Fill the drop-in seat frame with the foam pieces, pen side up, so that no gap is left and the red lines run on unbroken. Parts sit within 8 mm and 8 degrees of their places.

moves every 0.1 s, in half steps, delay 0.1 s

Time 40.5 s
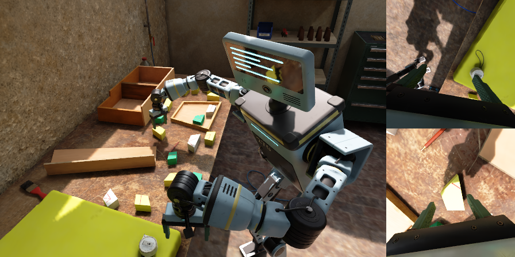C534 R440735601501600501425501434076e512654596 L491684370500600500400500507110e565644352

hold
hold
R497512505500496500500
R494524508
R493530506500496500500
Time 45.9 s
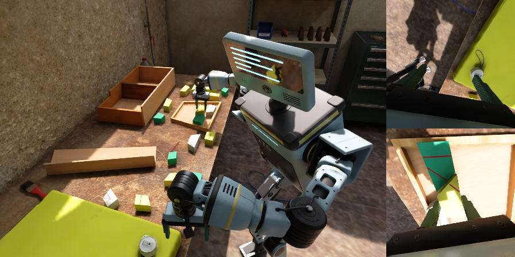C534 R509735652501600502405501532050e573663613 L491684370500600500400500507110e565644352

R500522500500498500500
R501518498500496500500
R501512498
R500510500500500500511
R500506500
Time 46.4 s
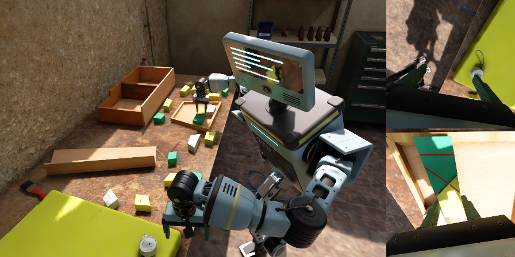C534 R509740652501600502405501530051e572666612 L491684370500600500400500507110e565644352

hold
hold
hold
hold
R500482500
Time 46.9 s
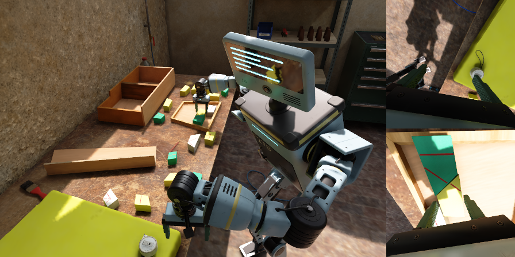C534 R509740652502600502405501531061e572666612 L491684370500600500400500507110e565644352

R499468498
R495466489500502500500
R489474474500504500518e506494500
R479486446500510500500e508500500
R469496419500516500500e506504498
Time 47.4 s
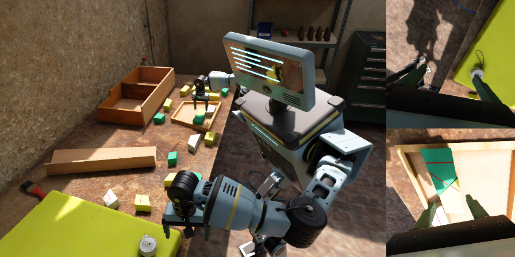C534 R507733648501600502406500533078e574663612 L491684370500600500400500507110e565644352

R461500397499522498500e496504499
R455500382500524500500e484498502
R453502376500526500500e474500503
R454500374498526501500e468502503
R453498374498526501500e453500503
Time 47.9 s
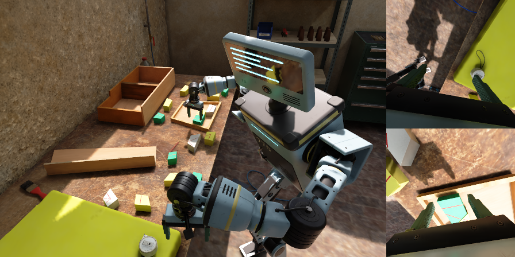C534 R496734618502600503414500552079e571664613 L491684370500600500400500507110e565644352

R453502376498526501500e438502501
R453500376498526501500e431502498
R453498376498526501500e420494495
R453500376500526500500e408488490
R453500374500526500500e398484483
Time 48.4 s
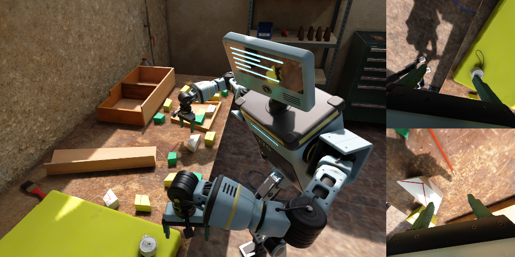C534 R485734588502600502427500569079e555663613 L491684370500600500400500507110e565644352

R453500374498526501500
R454500378498526501500
R453500376498528501500
R453500374500528500500
R453500376500526500500
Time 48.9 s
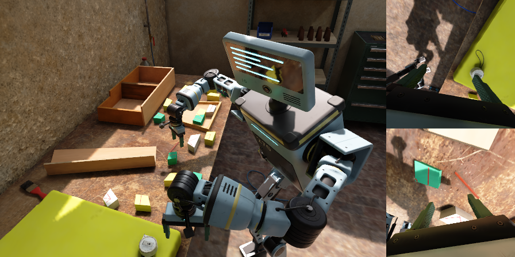C534 R472734555502600502446500584079e525656604 L491684370500600500400500507110e565644352

R453500376498526501500
R453500374499526502500
R453498376499526502500
R453498376500524500500
R453500376500524500500
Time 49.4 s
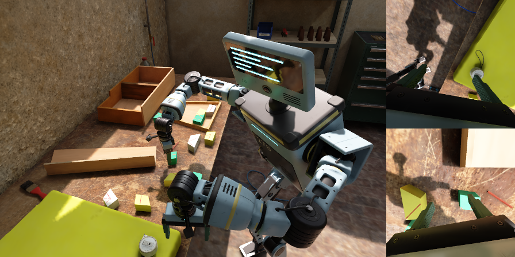C534 R459735521501600501468499595079e497650581 L491684370500600500400500507110e565644352

R453500376498526501500
R453500376499526502500
R453500376501524502500e461506374
R453500374501524502500e472508369
R454500378501526502500e484516369
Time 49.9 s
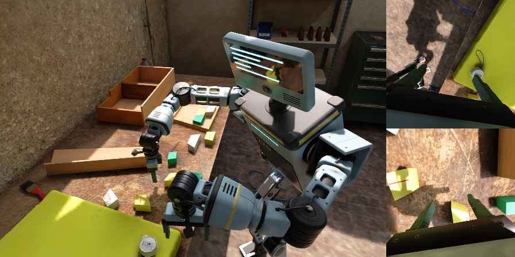C534 R446735488501600501491499600079e482651549 L491684370500600500400500507110e565644352

R455498382498524501500e495522369
R461500399498520501500
R469500419499516502500
R480508452501510502500
R489514476501506502500
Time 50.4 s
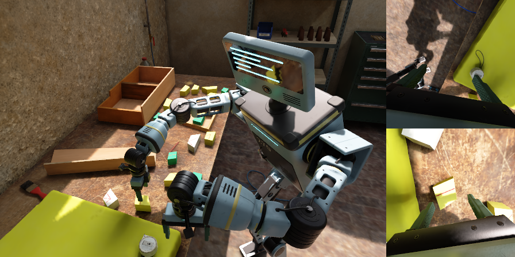C534 R436735459501600501511499599079e481656516 L491684370500600500400500507110e565644352

R494510493
R498502499
hold
hold
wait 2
R498500501
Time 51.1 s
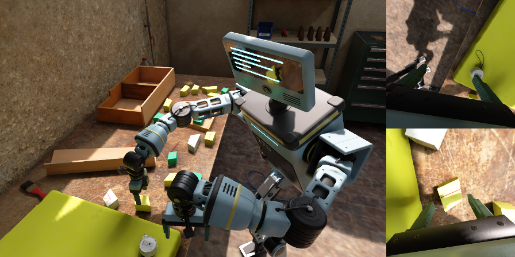C534 R434737456500600501514499599079e482659511 L491684370500600500400500507110e565644352

hold
hold
hold
R499514502
R499528502
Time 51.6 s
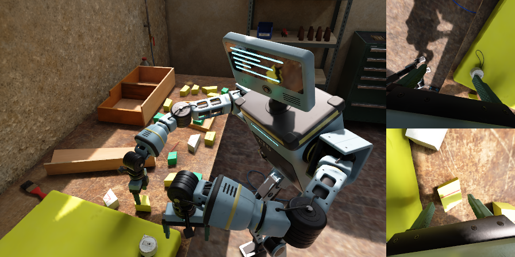C534 R434737456500600501514499599079e482659511 L491684370500600500400500507110e565644352

R498538501
R498536501
R500530500
R500522500500502500500
R500514500
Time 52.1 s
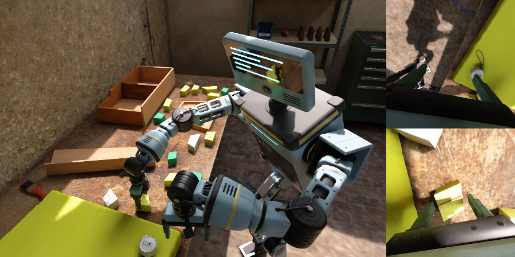C534 R434746456500600501514499599079e484664509 L491684370500600500400500507110e565644352

hold
hold
R499500498500500500465
hold
hold
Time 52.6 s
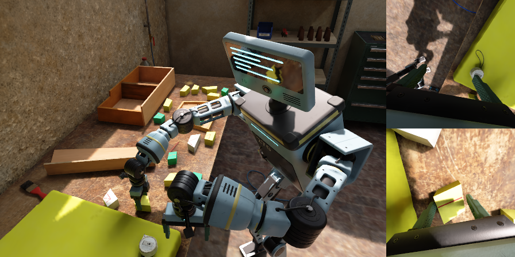C534 R434747456501600501515499599065e484666508 L491684370500600500400500507110e565644352

hold
R501500502
hold
hold
hold
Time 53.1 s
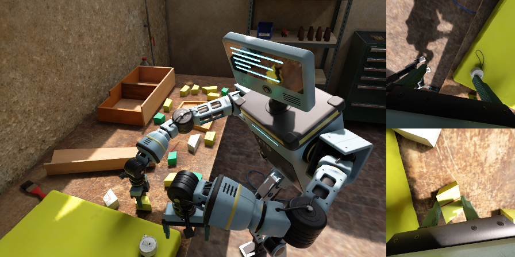C534 R434747456500600501515499599047e484665508 L491684370500600500400500507110e565644352

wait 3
R500500500500500500497
R500500500500500500496
R500500500500500500508
hold
R500500500500500500490
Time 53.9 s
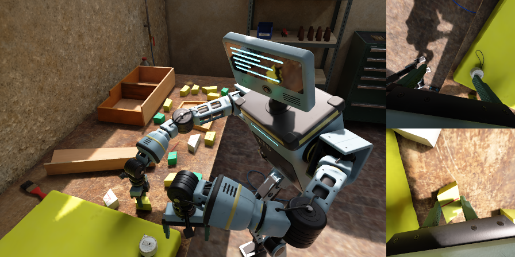C534 R434747456500600501515499599044e484665508 L491684370500600500400500507110e565644352

hold
hold
hold
R500502500500500500504
hold
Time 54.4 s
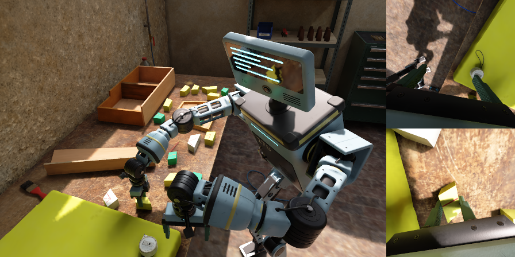C534 R434747456500600501515499599039e484665508 L491684370500600500400500507110e565644352

hold
hold
hold
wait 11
R500484506
R499464519500504500500
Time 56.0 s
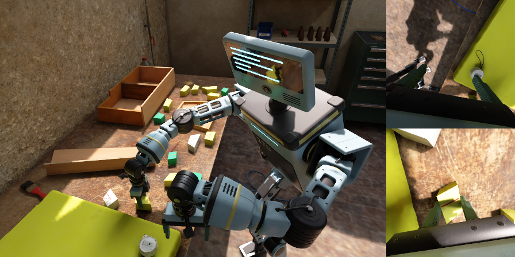C534 R434747456500600501515499599045e484666508 L491684370500600500400500507110e565644352

R499436550500512500500
R502416581500518500500
R500404606500524500500
R502406620499528498500
R502420626499530498500
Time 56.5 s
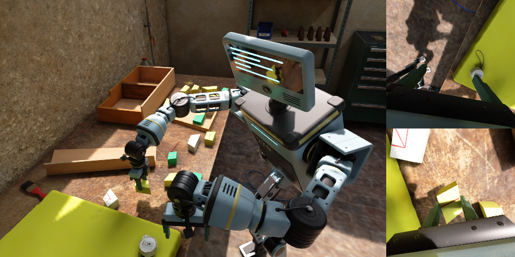C534 R434732469500600501524499597045e480652529 L491684370500600500400500507110e565644352

R502440626499530498500e521458614
R502468628501530498500
R502488626502528499500
R500500627502528499500
R501500624500530500500
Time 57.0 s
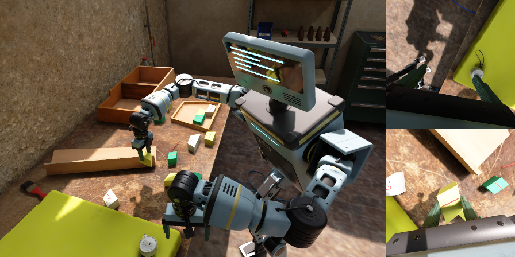C534 R434716505501600501552499586045e486643559 L491684370500600500400500507110e565644352

R501500624500530500500
R502500626499528498500
R501502624501528498500e543506565
R501500624502530499500e543506559
R501500624502530499500e542508555
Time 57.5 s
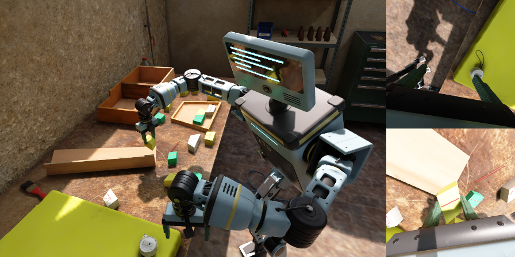C534 R435716539501600501573499569045e497645580 L491684370500600500400500507110e565644352

R502502626500528500500
R501500622500528500500
R500500620500528500500
R501500610502526499500
R501500593502522499500
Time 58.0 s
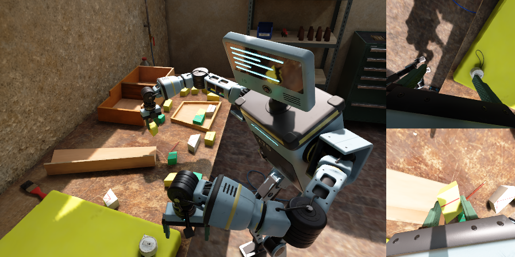C534 R435716572501600500588499547045e508649592 L491684370500600500400500507110e565644352

R500500560500514500500
R500500531500508500500
R499500513
hold
hold
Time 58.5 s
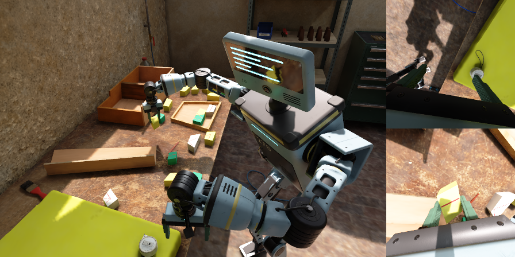C534 R435716587502600500593498535045e511650595 L491684370500600500400500507110e565644352

hold
hold
hold
R501500498
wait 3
B501499497
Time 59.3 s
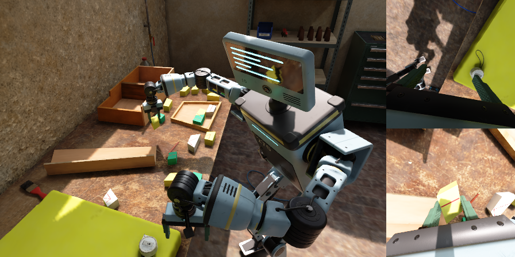C534 R436716586502600501593498536045e511650595 L491684370500600500400500507110e565644352

B504497489
R498500501 B508494476
B512491463
B516487452
B520484443
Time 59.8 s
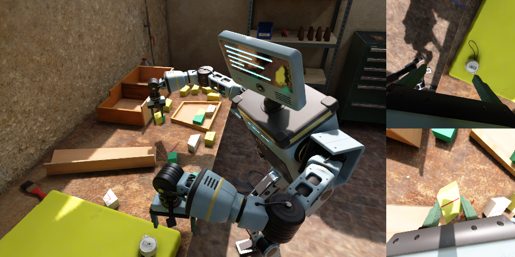C534 R440716601502600501596498528045e514650601 L478684381500600500401500515110e553644356

B523482435
B524481429
B525480424
B526479422
B526479423
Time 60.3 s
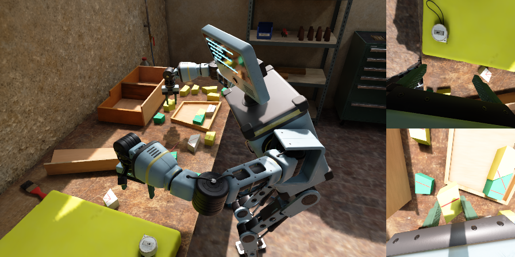C534 R461716644502600500600498502045e532650625 L441684422500600500408500540110e509644377

B526479425
B524481430
B521483436
B518485444
B515488455
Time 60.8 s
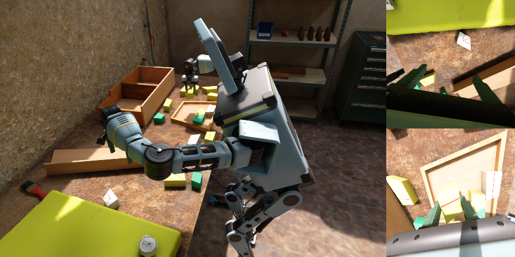C534 R493716682502600499597498476045e557650644 L415684472500600500422500563110e469644412

B512491466
B508494478
B504498490
hold
R501498498502500499500
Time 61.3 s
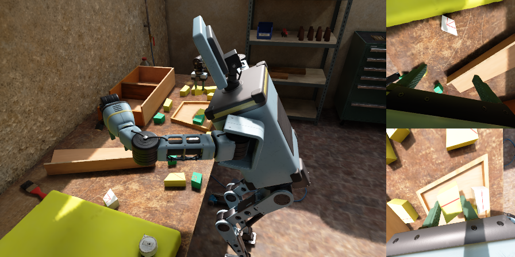C534 R506716693502600499594498467045e569650650 L410684491500600500428500570110e455644430

hold
hold
hold
hold
hold
R504510499
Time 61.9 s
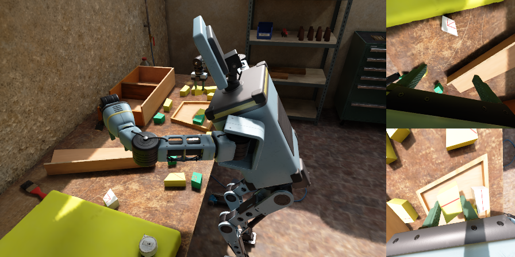C534 R506716692502600500594498467045e569650650 L410684490500600500428500569110e455644429

R508524498
R506542498
R502554499
R500548500
R500532500
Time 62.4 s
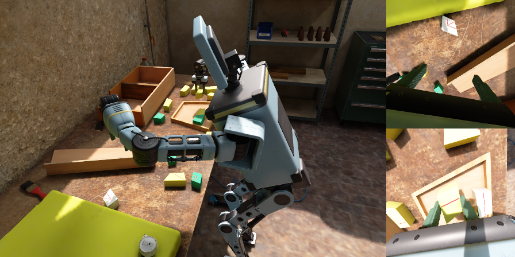C534 R508724692502600500594498467045e569652650 L410684490500600500428500569110e455644429

R500522500
R500522500
R500526500
R500530500
R500534500
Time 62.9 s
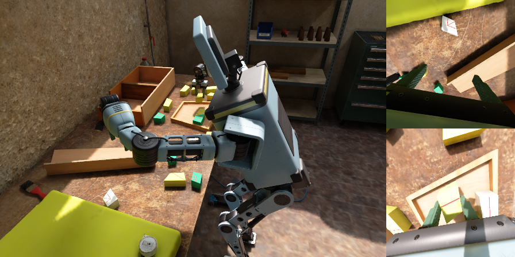C534 R507731692502600500595498467045e567653650 L410684490500600500428500569110e455644429

R500534500
R500530500
R500526500
R501528504500498500500
R500528506500496500500
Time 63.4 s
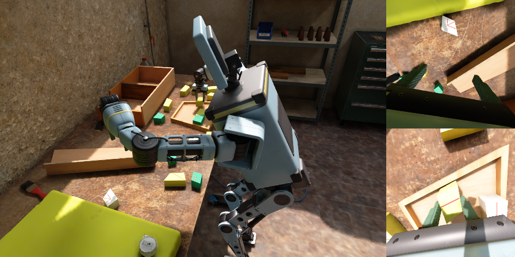C534 R508740692502600500594498467045e565655650 L410684490500600500428500569110e455644429

R499520504500496500500
R501510502500498500520
R501504502
R500502500
hold
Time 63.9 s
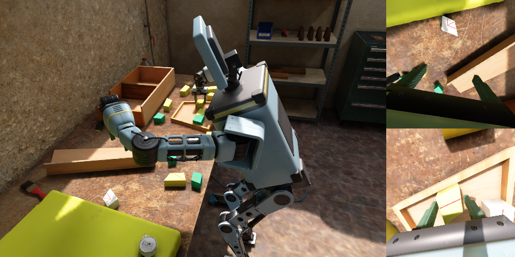C534 R508745693502600500595498469065e562657650 L410684490500600500428500569110e455644429

hold
hold
R500482500 L495506495
R500464500 L485514490
R499452496500498500500 L466536474
R496450487500492500500 L448558463
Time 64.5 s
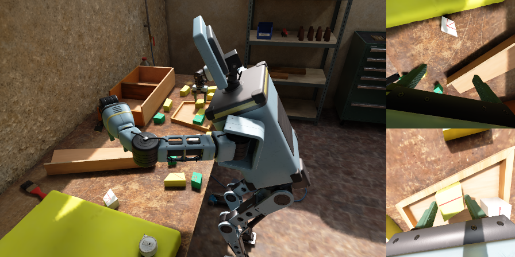C534 R508742692502600500595498470065e564656650 L409685490500600500428500569110e455644429

R489466461500476500500 L442580456
R482488434500458500500 L448594461
R474500406500440500500 L466600474
R468500386500428500500e512492499 L482596488e502540501
R466500377500422500500e500490500 L495584495e502536501
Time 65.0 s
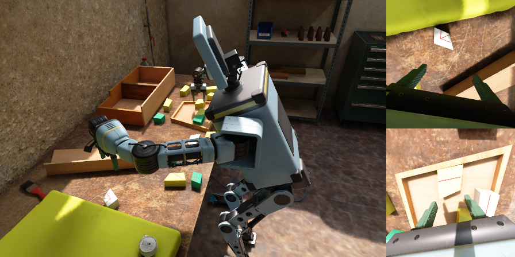C534 R504734679502600500600498499065e570654650 L396707480500600500428500569110e454655430

R467500374500422500500 L499570498e502530501
R467502372500422500500 L501546502
R465502373498422501500 L501522502
R465502375498422499500 L500506500
R467502374499422498500e439488496 L500502500
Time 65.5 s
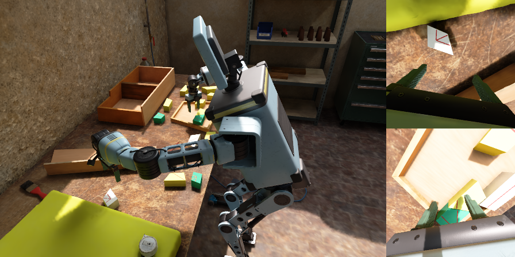C534 R495734649501600501580498560065e566652650 L395722480500600500428500569110e455661431

R465500375500422500500
R466498377498422501500
R468500376498422499500
R465502375500422500500e403490471
R465502373500422500500e399488464
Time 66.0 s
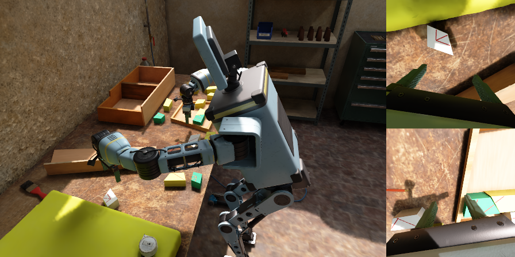C534 R485734612501600501512499599065e547650647 L395722480500600500428500569110e455662431

R465500375498422501500e398494454
R467502374498422499500e400500447
R465498375498422501500e399496435
R465500375500422500500
R465500375500422500500
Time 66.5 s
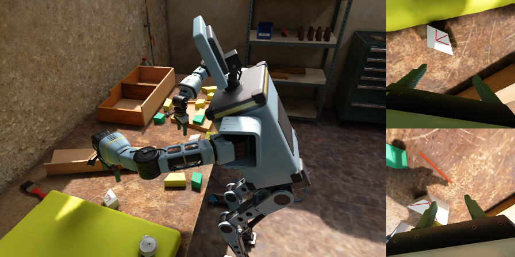C534 R476735578501600501442500581065e519648634 L395722480500600500428500569110e455662431

R465500375500422500500
R466500379500422500500e424506405
R469500388498428501500e437504408
R475502403498440499500
R484508434498460501500
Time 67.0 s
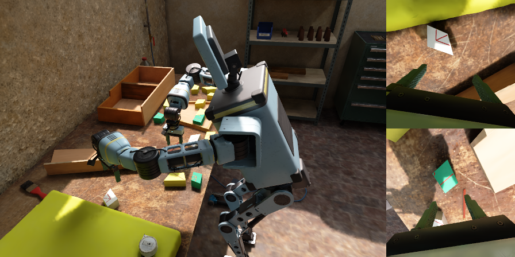C534 R467735545500600501403500523065e497650610 L395722480500600500428500569110e455661431

R490514465500478500500
R497512490500492500500
R498504501
hold
hold
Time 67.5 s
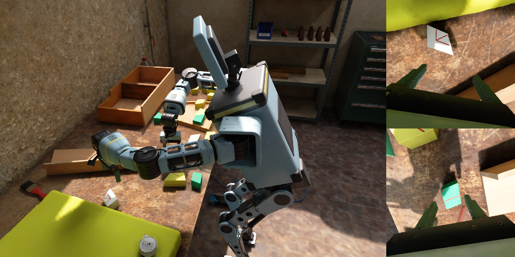C534 R464737536501600501400501503065e492652601 L395722480500600500428500569110e455661431

R498510501
R498522501498500501500
R498528501
R498528501
R498524501
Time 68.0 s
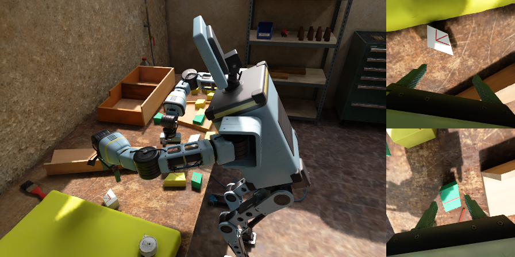C534 R464741536501600500400501503065e492655601 L395722480500600500428500569110e455661431

R500518500
R500510500
R500504500
hold
R502500499500500500477
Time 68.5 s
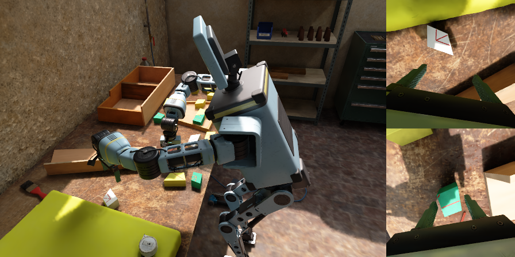C534 R464745536500600500400500503065e492657601 L395722480500600500428500569110e455661431

hold
R500500500
hold
hold
hold
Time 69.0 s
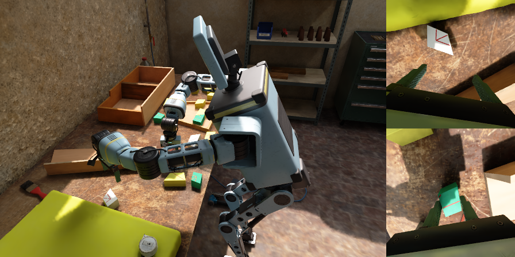C534 R464745536500600500400500503044e492657601 L395722480500600500428500569110e455661431

hold
R502484508
R508464521500502500500
R518434551
R529416581500504500500e548436582
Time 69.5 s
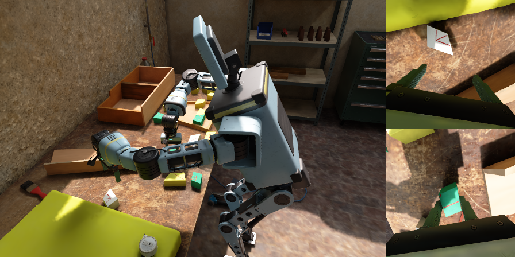C534 R465739539501600500400501504042e493655603 L395722480500600500428500569110e455661431

R537430604500506500500e566444596
R545458616500506500500e579468596
R546482622499506498500e591486597
R546494622501508498500e597494589
R544498623502508499500e603498579
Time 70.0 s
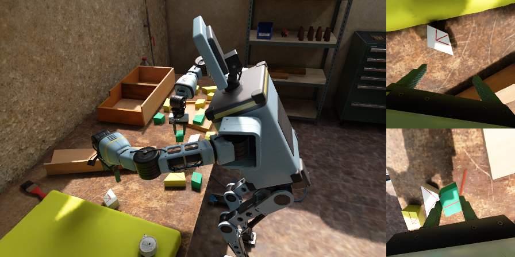C534 R476726568500600499400500509042e512644628 L395722480500600500428500569110e455662431

R546502620502506499500e606504568
R544500623500506500500e614508560
R544500623500506500500e615508549
R546502622502506499500
R546500620502506499500
